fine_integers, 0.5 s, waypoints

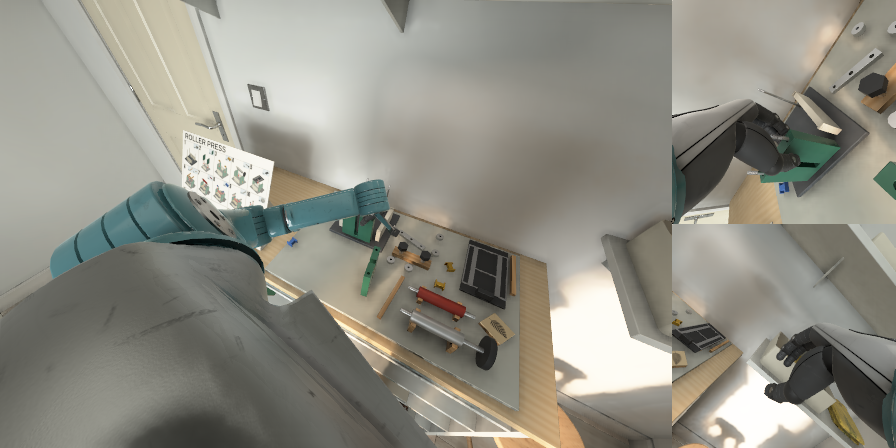R 449 -291 1183, 43 20 -88, 80 38 47, 40, tips 15 19 124, 24 74 126, 6 74 125. L 457 386 1002, -7 30 -95, -93 -37 -4, 20, tips 15 -28 125, 24 -63 125, 7 -63 126. Base. Head 51 47. Camera 80 62 1502, 43 53 -73, 78 -62 0
44923,-29080,118263,15100,23766,5944,4033,1535,1897,12437,2363,7425,12552,608,7435,12523,45739,38647,100172,-24124,16269,3433,2005,1510,-2811,12451,2410,-6319,12545,664,-6313,12561,0,0,0,8974,8208

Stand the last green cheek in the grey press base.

44919,-29077,118242,15101,23766,5945,4022,1524,1836,12450,2360,7432,12550,605,7383,12539,45747,38625,103076,-24123,16272,3433,2939,1514,-2390,12450,2409,-6856,12544,658,-6861,12562,-1,2,-2,8971,8209
